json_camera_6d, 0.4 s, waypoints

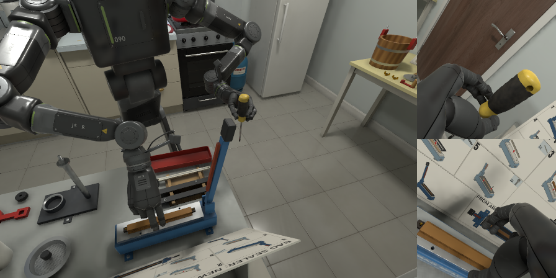R -142 197 577, 1 74 68, 30 64 -71, 66, tips 15 6 125, 24 87 126, 6 87 126, -10 40 66, -22 39 60. L 114 -78 709, -4 81 -58, -100 -2 4, 20, tips 15 -29 124, 24 -63 125, 6 -65 125, -10 -43 56, -22 -42 51. Base. Camera 659, -1 -74 -68
{"right": {"position": [-0.142, 0.197, 0.577], "rotation": [0.955, -0.206, 0.211, 0.295, 0.643, -0.706], "gripper": 0.066, "thumb": [0.015, 0.006, 0.125], "index": [0.024, 0.087, 0.126], "middle": [0.006, 0.087, 0.126], "ring": [-0.010, 0.040, 0.066], "little": [-0.022, 0.039, 0.060]}, "left": {"position": [0.114, -0.078, 0.709], "rotation": [-0.017, -0.585, -0.811, -0.999, -0.022, 0.037], "gripper": 0.020, "thumb": [0.015, -0.029, 0.124], "index": [0.024, -0.063, 0.125], "middle": [0.006, -0.065, 0.125], "ring": [-0.010, -0.043, 0.056], "little": [-0.022, -0.042, 0.051]}, "base": [0.000, 0.000, 0.000]}

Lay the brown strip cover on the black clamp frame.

{"right": {"position": [-0.142, 0.203, 0.582], "rotation": [0.955, -0.208, 0.210, 0.295, 0.641, -0.708], "gripper": 0.043, "thumb": [0.015, 0.017, 0.125], "index": [0.024, 0.075, 0.126], "middle": [0.006, 0.074, 0.126], "ring": [-0.010, 0.040, 0.065], "little": [-0.021, 0.039, 0.060]}, "left": {"position": [0.115, -0.079, 0.709], "rotation": [-0.020, -0.585, -0.811, -0.999, -0.027, 0.044], "gripper": 0.006, "thumb": [0.018, -0.046, 0.119], "index": [0.023, -0.056, 0.123], "middle": [0.006, -0.058, 0.123], "ring": [-0.010, -0.043, 0.056], "little": [-0.021, -0.042, 0.051]}, "base": [0.000, 0.000, 0.000]}
